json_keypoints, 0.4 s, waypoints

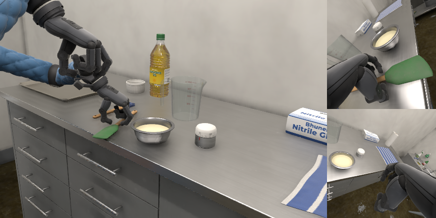R 531 -150 238, 0 0 -100, 99 -14 0, 19, tips 17 22 108, 26 71 109, 6 44 75, -13 40 66. L 575 150 7, 0 0 -100, -99 14 0, 16, tips 17 -23 108, 26 -68 109, 6 -44 75, -13 -40 67. Camera 656 -827 400, 7 94 -32, 100 -7 3
{"right": {"points": [530.8, -149.6, 357.7, 511.7, -147.2, 237.6, 550.2, -152.5, 237.7], "thumb": [16.8, 22.0, 107.6], "index": [26.1, 70.8, 109.1], "middle": [5.6, 43.9, 74.5], "ring": [-13.1, 40.2, 66.3]}, "left": {"points": [574.9, 149.8, 127.3, 556.8, 152.7, 7.4, 592.8, 147.8, 7.3], "thumb": [17.5, -23.5, 108.0], "index": [25.9, -68.4, 108.8], "middle": [5.6, -44.1, 74.8], "ring": [-13.1, -40.2, 66.8]}}

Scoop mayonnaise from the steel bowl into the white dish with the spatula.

{"right": {"points": [530.7, -149.7, 357.7, 511.6, -147.3, 237.7, 550.2, -152.7, 237.8], "thumb": [16.8, 21.9, 107.6], "index": [25.8, 71.2, 108.8], "middle": [5.6, 43.9, 74.6], "ring": [-13.3, 40.2, 66.0]}, "left": {"points": [574.6, 149.4, 116.6, 557.3, 152.4, -3.4, 592.4, 147.6, -3.3], "thumb": [17.3, -26.1, 107.7], "index": [25.9, -66.0, 108.8], "middle": [5.6, -44.1, 74.3], "ring": [-13.1, -39.4, 66.8]}}
